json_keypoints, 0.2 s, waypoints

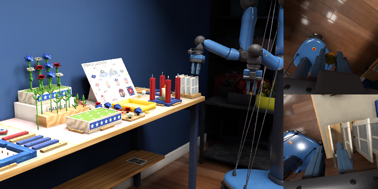R 425 -299 1020, 21 15 -97, 59 -81 0, 27. L 388 371 1008, 5 2 -100, 83 -55 3, 24. Base. Camera 1514 2176 1425, -27 -94 -21, -96 27 0
{"right": {"points": [400.4, -317.1, 1136.3, 411.3, -279.7, 1020.4, 438.9, -317.8, 1020.2]}, "left": {"points": [381.0, 368.0, 1127.3, 405.7, 358.9, 1008.3, 369.4, 382.9, 1006.8]}, "base": [0.0, 0.0, 0.000]}

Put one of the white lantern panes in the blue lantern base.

{"right": {"points": [401.4, -315.0, 1118.9, 412.5, -277.6, 1003.0, 439.8, -315.9, 1002.8]}, "left": {"points": [380.9, 368.1, 1127.5, 395.9, 365.4, 1008.0, 378.9, 376.6, 1007.4]}, "base": [0.0, 0.2, 0.000]}
